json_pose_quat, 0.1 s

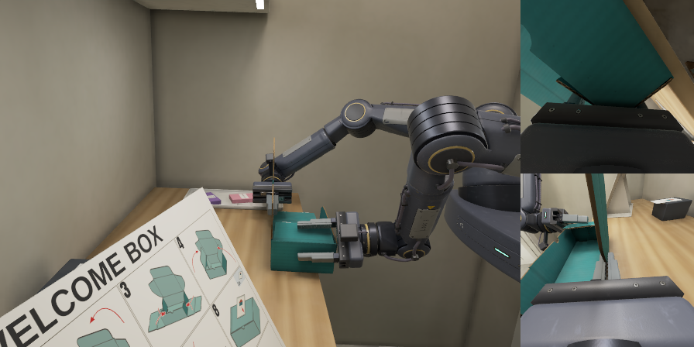R 594 -250 865, 9 98 -19, 100 -9 -2, 3. L 547 -53 868, 97 -19 -12, 7 75 -66, 63. Base. Camera 708 711 1222, -8 -96 -26, -100 7 4
{"right": {"position": [0.594, -0.250, 0.865], "rotation": [0.435, -0.576, -0.514, -0.464], "gripper": 0.003}, "left": {"position": [0.547, -0.053, 0.868], "rotation": [0.594, -0.198, 0.722, -0.296], "gripper": 0.063}, "base": [0.000, 0.000, 0.000]}

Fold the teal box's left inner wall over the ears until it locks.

{"right": {"position": [0.593, -0.248, 0.864], "rotation": [0.437, -0.573, -0.517, -0.462], "gripper": 0.000}, "left": {"position": [0.546, -0.054, 0.861], "rotation": [0.573, -0.144, 0.765, -0.254], "gripper": 0.054}}
